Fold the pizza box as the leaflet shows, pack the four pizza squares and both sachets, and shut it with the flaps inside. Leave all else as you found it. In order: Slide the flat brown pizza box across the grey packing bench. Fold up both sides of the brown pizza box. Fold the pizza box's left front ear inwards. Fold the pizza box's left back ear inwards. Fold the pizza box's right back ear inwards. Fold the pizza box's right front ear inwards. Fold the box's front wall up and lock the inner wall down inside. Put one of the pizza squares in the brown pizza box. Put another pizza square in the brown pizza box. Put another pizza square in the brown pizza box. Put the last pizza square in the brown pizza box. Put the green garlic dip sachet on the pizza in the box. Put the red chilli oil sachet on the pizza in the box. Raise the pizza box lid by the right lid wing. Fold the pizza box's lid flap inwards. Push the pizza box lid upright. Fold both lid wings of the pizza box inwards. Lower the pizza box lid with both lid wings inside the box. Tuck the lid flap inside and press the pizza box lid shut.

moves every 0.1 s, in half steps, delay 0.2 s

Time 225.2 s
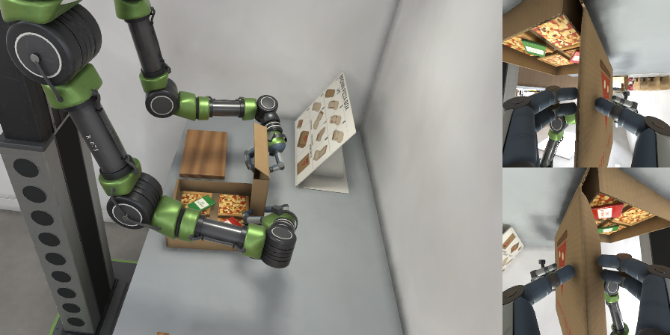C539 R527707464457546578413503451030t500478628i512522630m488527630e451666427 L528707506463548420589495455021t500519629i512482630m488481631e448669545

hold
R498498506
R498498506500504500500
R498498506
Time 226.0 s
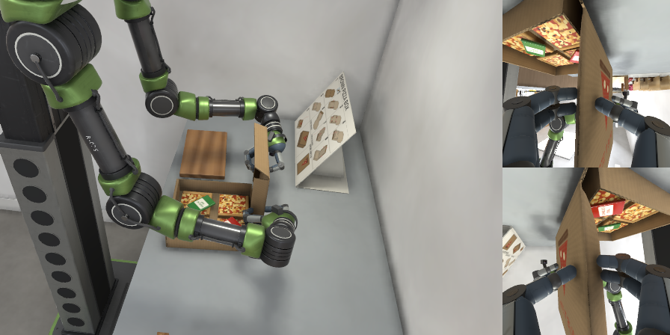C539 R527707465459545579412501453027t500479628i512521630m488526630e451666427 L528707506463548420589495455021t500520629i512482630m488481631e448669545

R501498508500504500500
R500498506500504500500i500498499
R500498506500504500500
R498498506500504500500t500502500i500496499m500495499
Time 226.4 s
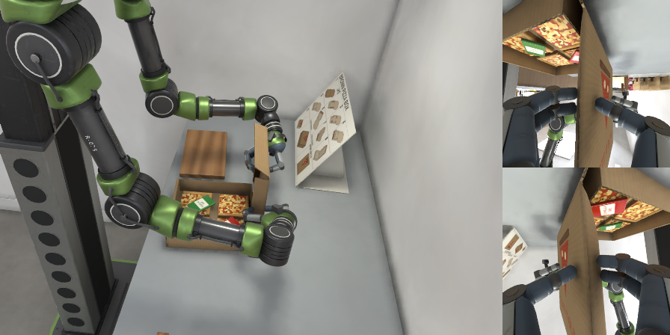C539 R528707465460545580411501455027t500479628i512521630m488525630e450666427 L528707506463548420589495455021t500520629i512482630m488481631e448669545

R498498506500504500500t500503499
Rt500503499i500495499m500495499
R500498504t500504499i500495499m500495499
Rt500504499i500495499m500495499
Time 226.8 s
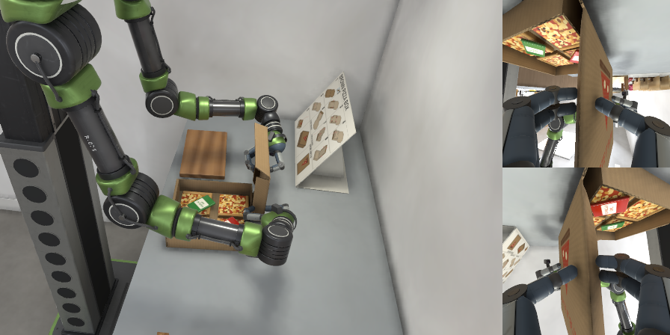C539 R528707466461545580410501456023t500481628i512520629m488523630e449666428 L528707506463548420589495455021t500520629i512482630m488481631e448669545

Rt500505498i500494498m500494498
Rt500505499i500493498m500494498
Rt500505499m500494498
Rt500506498i500492497m500494498
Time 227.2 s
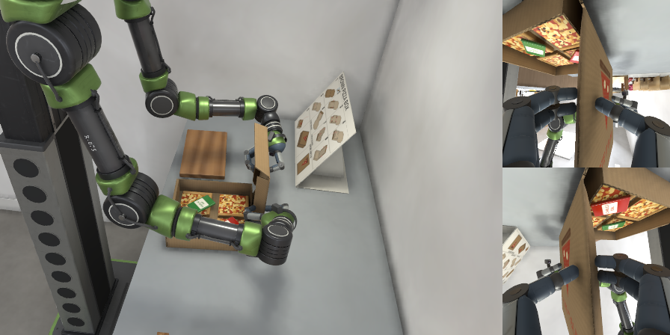C539 R528707466462545580410501457019t500483627i512518629m488520630e449666428 L528707506463548420589495455021t500520629i512482630m488481631e448669545

Rt500506498i500492497m500494498
Rt500507497i500491496m500493497
Rt500504499i500494498m500496499
Rt500502500i500496498m500498499
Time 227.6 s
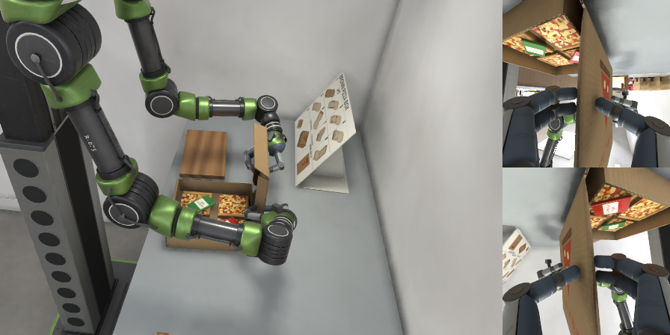C539 R528707466462545581410501457015t500485627i512516629m488517629e449666428 L528707505463548420589495455021t500520629i512482631m488481631e448669545

Rt500500501i500497499m500500501
Ri500498499 Lt500498499
Ri500499500m500499500 L498500500t500495498i500505498m500502499
Rt500498501i500500501m500499500 L498500502500498502500t500492496i500507497m500505498
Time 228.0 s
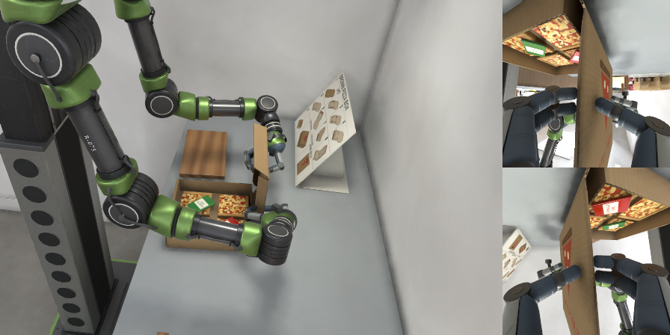C539 R528707466462545581410501457016t500484628i512517630m488518630e449666428 L528707505463548420589495455021t500520629i512482631m488481631e448669545

R498498502500502500500t500498501m500498500 Lt500489494i500510496m500508497
Rt500499501m500499500 L498498504500498504500i500510496
R498498502t500504498i500497498m500496498 L498498504500498504500t500492496
R498500502500504500500t500509495i500495497m500493496 L498496504498498504500i500508497m500502499
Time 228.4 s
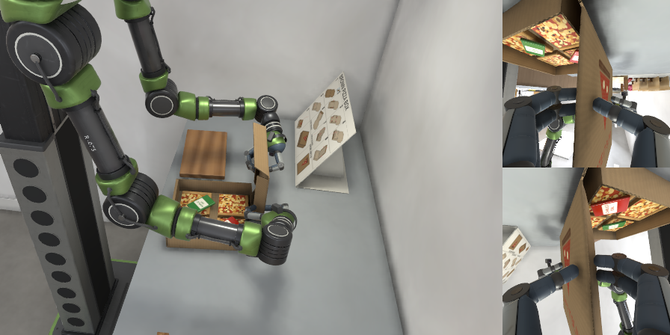C539 R528707466462545581410501457020t500482630i512518631m488519631e449666428 L528707506463548420590495456014t500516627i512484629m488485629e448669545

R500500502t500512493i500492496m500490495 L498496502498496504500t500495499i500507498m500500501
R500498502500506500500t500513493i500491496m500489495 L500496502500496504500t500496499i500506498
R500498502 L500496502500496504500t500497500i500505498
R498498500500504498500i500492497m500492497 Lt500498500i500504498
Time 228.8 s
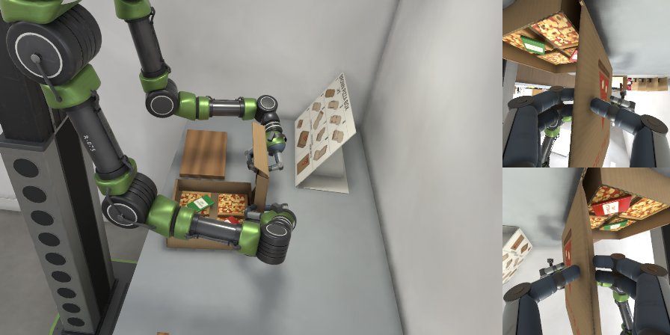C539 R528707467464545581409501459012t500486627i512515630m488516630e448667428 L528707506463546419591498458010t500513627i512486630m488486629e448669545

R498498500500504498500t500507497 L500498502500498500500t500499500i500502499
R498498500t500506498i500494498m500496498 Li500501499
R498498502500504500500t500505499i500495499m500498499 L500498502500498498500t500499499
R498498502t500504499i500496499 L498498500500498500500t500501502i500501500m500501501
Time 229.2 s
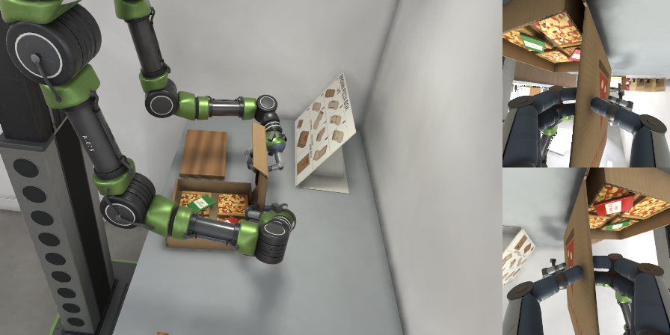C539 R529707467466546582408501461007t500488627i512513629m488512629e447667428 L528707506464546419591499459011t500514628i512485631m488485630e448669545

R498498502t500503499m500499500 L498498500500498500500t500502502i500502499m500501500
R498498502500502500500 L498498498500498500500m500501500
R500498502500504500500i500497498 L500500498500498500500t500498499i500503498m500502499
Ri500496498m500498499 L500500498500498500500t500495497i500505497m500504498
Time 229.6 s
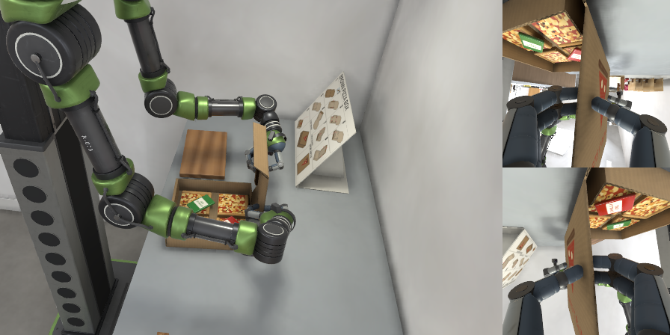C539 R529707467467546583407501463008t500488628i512513630m488513630e446667428 L528707506465546418592499460014t500516629i512484632m488485631e447669545

Rt500505497i500494497m500496498 L500500498500498500500t500493496i500506497m500506497
R498498504500502498500t500506496 L498498498500498500500t500492496i500507497m500506497
R498498504500504498500t500506497 L498498498500498500500t500493495m500506497
Rt500507497i500493497m500495498 L498498498500498500500t500493496i500507497m500505498
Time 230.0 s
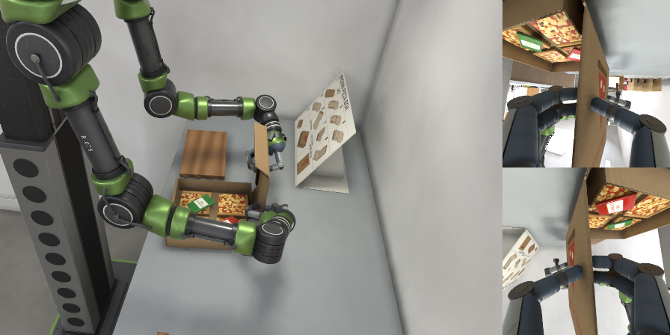C539 R529707467468545583407501464007t500489627i512513630m488513629e446667428 L529707506466546418592499461009t500513628i512486630m488487630e447669545

R500498500500504500500t500509495i500491496m500493497 L498498498500498500500t500495497m500504499
R500498500t500510493i500489495m500492496 L500498498500496500500t500497500i500504499m500501501
Rt500510493 Li500503499
R500498500t500510494i500489495m500493497 Lm500501500
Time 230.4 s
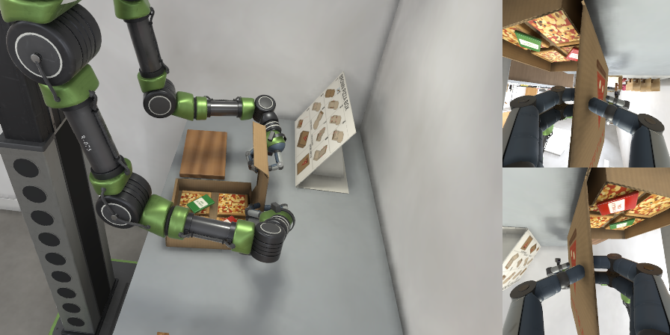C539 R529707468470546584406501466002t500491627i512511629m488510628e445668428 L529707506467545417593499463005t500511627i512488630m488489629e446669544

Rt500509495i500490496m500494498
Rm500495498 Lt500498499i500503499m500501500
Rt500508496i500491496
Rt500507496m500496498
Ri500492496
Rt500506497m500497499 Lt500499500
Rt500505497i500493497 Li500502500
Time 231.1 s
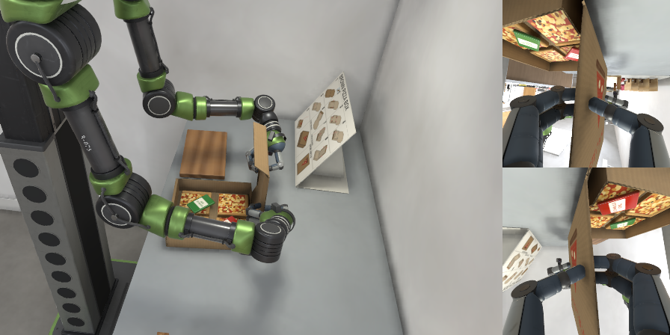C539 R529707468471546584406501467002t500491627i512511630m488510629e445668428 L529707506468545417593499464006t500511628i512487630m488489630e446669544

Rm500498499
Rt500503498i500496498 Lt500499500i500501500m500501500
Rt500501500i500499500m500499500 Lt500499500m500501500
R496498500500496500500t500499500i500501500m500501500 L496498498500502498500t500501500i500499500m500499500
R492498497500490500500t500498500i500502500m500503500 L494498500500508498500t500503500i500498500m500498500
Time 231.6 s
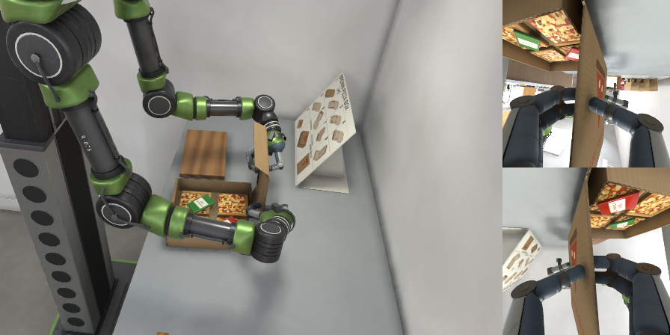C539 R530707468470546584406501466003t500491627i512512630m488510629e445668428 L529707506468545417593499464007t500512628i512487631m488488631e446669544

R490498495500484500500t500500499i500500499m500500499 L492498503500512500500t500501499i500500499m500500499
R487498493500480498500t500499499i500500499m500500499 L490498505500516500500t500501500i500500499m500500499
R489498489500480500500t500493499i500506499m500505499 L491498509500518500500t500506500i500494499m500494499
R489500485500478500500t500486500i500512499m500512499 L489500515500522500500t500512501i500489499m500489499
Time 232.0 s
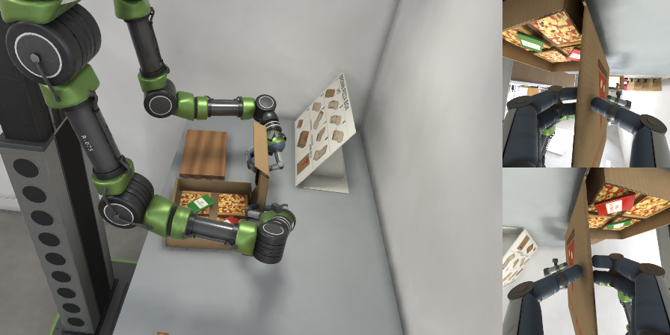C539 R528707467465545582408501460010t500487628i512515630m488514630e447667428 L528707506464546419591499459013t500515628i512484632m488485631e448669545

R491500481500478500500t500490501i500509500m500508500 L491498519502522500500t500509501i500493499m500493499
R492498478500480500500t500488501i500508501m500511500 L492498523502522500500t500511500i500493499m500491498
R494498476498482500500t500494501i500503501m500508500 L496498524500520500500t500508500i500497500m500493499
R498498472498484500500m500507500 L498498528500518500500t500506499
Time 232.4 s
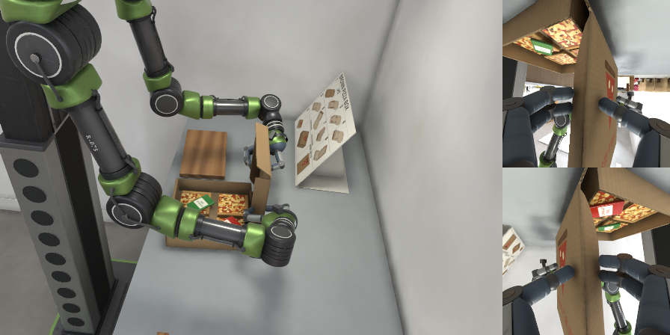C539 R527707464456545577414501450034t500473629i512525630m488525630e452665427 L527707509455546424586499449035t500527630i512475630m488474630e452668546

R502498472498484500500t500501500m500500501 L502498528500516500500t500504499m500496500
R506498471500484500500t500503500m500497500 L506498528500514500500t500495498i500503499m500503500
R508498475500486500500m500496500 L508500523500512500500t500492499m500505500
Rt500503500m500497500 L507498516t500496501i500500501m500504501
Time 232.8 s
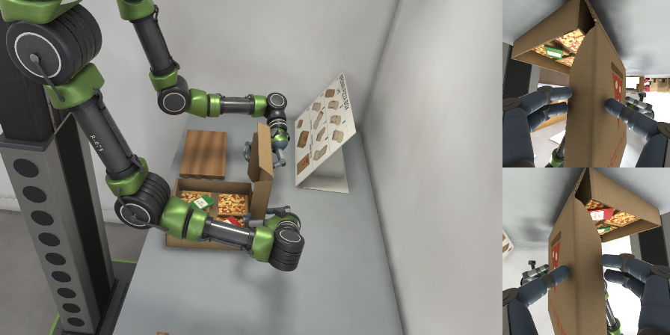C539 R527707460449546573418501442040t500471629i512526631m488529631e458663425 L527707514448546428581499441044t500532628i512474630m488469630e458666547

R501498490 L503500508t500497500i500502500m500503500
Rt500501500 Lt500500502i500498501m500501501
R496498498t500499500 Lt500500501
L496498500
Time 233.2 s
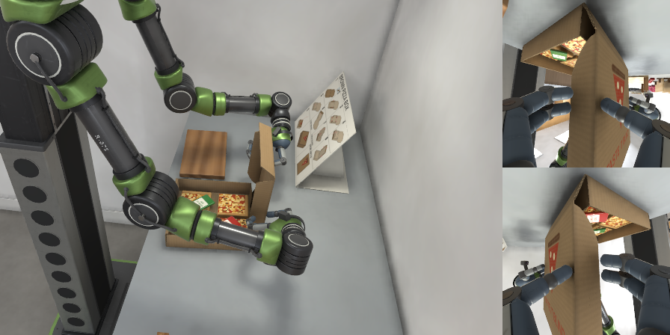C539 R528707457446546571421501439036t500473629i512526631m488527630e461662424 L528707516445546430579499438035t500527629i512475630m488474630e461665548

hold
hold
R499500490 L498504502499508490500t500503500i500497500m500498500
R498500478 L496508506501514480500t500505500i500496500m500496500
R497498464 L497512508500520470500t500507500i500495500m500495500
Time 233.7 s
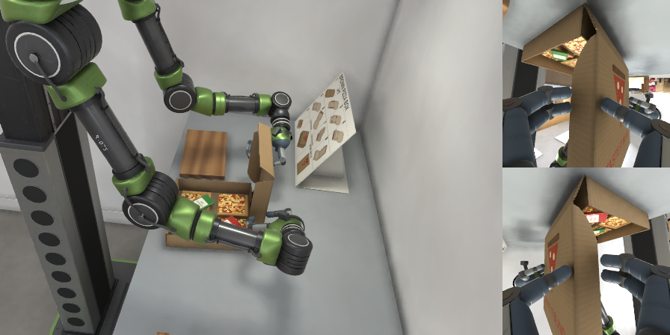C539 R528707457446546571421501439037t500472629i512526631m488527630e461662424 L528707516445546430579499438037t500527630i512474631m488474631e461665548

R493498454500498496500 L499514510499522464500t500504500
R471502454501494484500t500503499i500498499m500498499 L501514510497524462500t500504503i500496503m500495503
R441506458500486468500t500506498i500496499m500496499 L503516512497524460500t500503504i500496504m500495504
R406510473496476450500t500506498i500495499m500496499 L505516514497526460500t500505507i500495506m500495506
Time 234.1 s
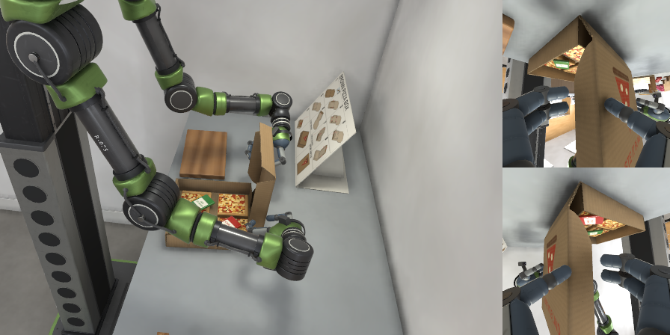C539 R528707452446546571421501439037t500472629i512526631m488526630e461662422 L528709517446554435571487430048t500534630i512469631m488469631e462665548

R379510489493464436500t500502501i500498501m500498501 L505514514497526458500t500505507i500496505m500496505
R366510508489454429500t500502500i500498500m500498500 L507512514497526458500t500506509i500496506m500496506
R366508526485448429500t500507497i500494498m500494498 L509512513497526458500t500505508i500496505m500496505
R373508543481444431500t500500501i500499500m500499500 L511514511499526460500t500506508i500496506m500496506
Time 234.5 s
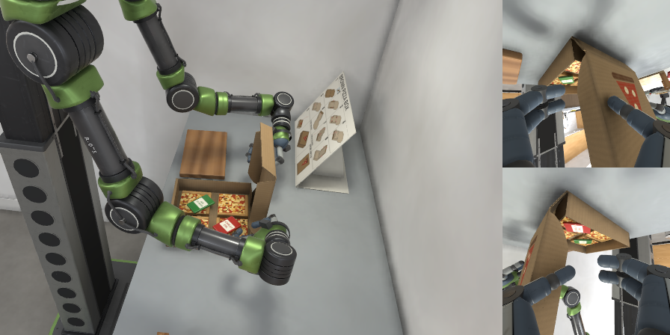C539 R514709447452562562433520429028t500477628i512522630m488523630e443668426 L529712519451565442555471422061t500540638i512462638m488462638e463664549

R382508553479442433500t500504499i500496499m500496499 L513514509499526460500t500505507i500496506m500496506
R392508560477438435500t500499503i500499502m500499502 L512514505499524462500t500505505i500496505m500496505
R400508561477436437500t500502500i500498500m500498500 L510512501497524464500t500506502i500495502m500495502
R408510563476434440500t500500502i500499501m500499501 L510514497498522466500
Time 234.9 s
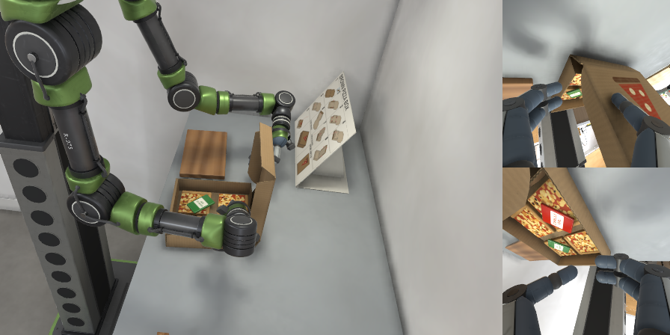C539 R494711453465584541468531410021t500481628i512519629m488519629e420670432 L531714521459574447536460416075t500548648i512456645m488456645e465664549

R416512564476434442500t500502499i500498499m500498499 L508514493498520468500t500512498i500496500m500496500
R424512562476434442500t500500501i500499501m500499501 L507516489500518472500t500500498i500504500m500504500
R430514559476434444500t500502499i500499500m500499500 L507514485500516474500t500492499i500505501m500505501
R438514557476432444500t500500501i500500501m500499501 L507514481498514476500t500485499i500509500m500509500
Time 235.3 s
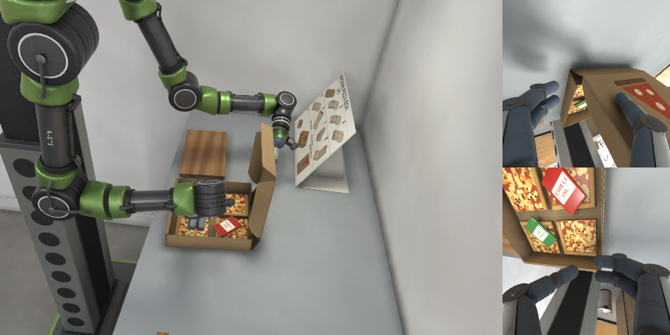C539 R480713463486597519512520403018t500482629i512517630m488518630e402668430 L533717521467581451518454413088t500557648i512452647m488452646e465664548

R444516554476432446500t500502499i500499499m500499499 L506514477499512480500t500489500i500505500m500506500
R450516552478430445500t500499500i500500501m500501500 L504514474499512482500t500498500i500499500m500499500
R454518550478430445500t500502499i500498499m500499499 L504514470499510486500t500504499i500494500m500494500
R459520545480428445500t500499501i500500501m500501501 L503512464499508488500t500515498i500482500m500482500
